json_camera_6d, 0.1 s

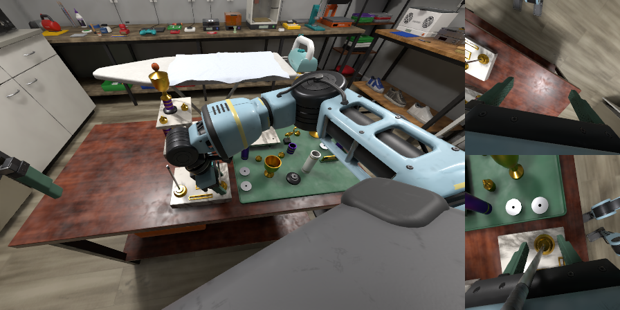R -39 93 517, 38 54 76, 20 75 -63, 57. L -386 87 271, 0 65 76, -90 33 -28, 110. Base. Head -26 49. Camera 507, 0 -65 -76
{"right": {"position": [-0.039, 0.093, 0.517], "rotation": [0.905, -0.388, -0.174, 0.201, 0.750, -0.630], "gripper": 0.057}, "left": {"position": [-0.386, 0.087, 0.271], "rotation": [0.436, 0.681, -0.588, -0.900, 0.331, -0.285], "gripper": 0.110}, "base": [0.000, 0.000, 0.000], "head": [-0.451, 0.859]}

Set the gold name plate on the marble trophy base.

{"right": {"position": [-0.039, 0.066, 0.484], "rotation": [0.908, -0.384, -0.166, 0.200, 0.748, -0.632], "gripper": 0.057}, "left": {"position": [-0.386, 0.087, 0.270], "rotation": [0.436, 0.681, -0.588, -0.900, 0.330, -0.285], "gripper": 0.110}, "base": [0.000, 0.000, 0.000], "head": [-0.451, 0.859]}
